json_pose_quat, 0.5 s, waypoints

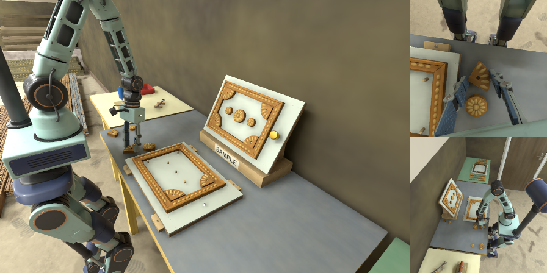R 276 30 27, -16 -7 -98, -40 92 0, 53. Base. Camera 69 -837 558, 50 71 -49, 83 -56 4
{"arm": {"position": [0.276, 0.030, 0.027], "rotation": [0.085, 0.204, -0.975, 0.017], "gripper": 0.053}, "base": [0.000, 0.000, 0.000]}

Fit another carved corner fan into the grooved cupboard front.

{"arm": {"position": [0.316, -0.003, 0.072], "rotation": [0.077, 0.464, -0.881, 0.043], "gripper": 0.043}}
